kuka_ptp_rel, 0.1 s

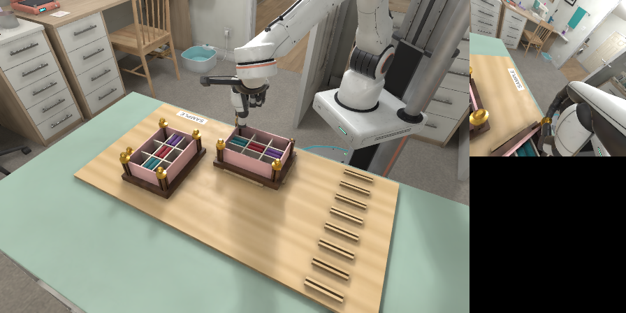R joints -21 27 86 -64 112 98, 589 82 94, 0 0 -100, -31 -95 -1, 4, tips 24 47 154, 26 81 155, 9 64 89, -14 61 79, -29 53 82. Torso joints 393. Camera 853 740 632, -25 -67 -70, -94 35 1

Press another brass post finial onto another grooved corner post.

PTP_REL {A1 -0.03, A2 0.14, A3 0.07, A4 0.14, A5 -0.24, A6 0.24}
GRIP(0.0)
